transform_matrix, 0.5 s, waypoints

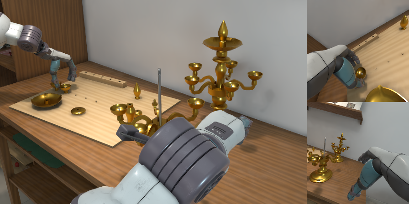R 603 -498 277, 29 43 -86, 88 23 41, 119, tips 21 -14 152, 30 130 154, 6 130 155. L 641 580 70, 4 1 -100, -91 -42 -4, 62, tips 21 -17 153, 34 -100 155, 9 -100 154. Base. Camera 236 -939 664, 44 79 -42, 86 -50 -3
right matrix: -0.375 0.881 0.287 0.603 0.873 0.232 0.429 -0.498 0.312 0.411 -0.856 0.277; gripper: 0.119; thumb: 0.021 -0.014 0.152; index: 0.030 0.130 0.154; middle: 0.006 0.130 0.155
left matrix: 0.416 -0.908 0.038 0.641 -0.909 -0.416 0.011 0.580 0.005 -0.040 -0.999 0.070; gripper: 0.062; thumb: 0.021 -0.017 0.153; index: 0.034 -0.100 0.155; middle: 0.009 -0.100 0.154
base: 0.000 0.000 0.000

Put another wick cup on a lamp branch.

right matrix: -0.375 0.881 0.287 0.603 0.873 0.232 0.429 -0.498 0.312 0.412 -0.856 0.277
left matrix: 0.415 -0.909 0.041 0.641 -0.910 -0.415 0.013 0.579 0.005 -0.043 -0.999 0.060; gripper: 0.057; thumb: 0.021 -0.019 0.153; index: 0.034 -0.099 0.155; middle: 0.009 -0.099 0.154
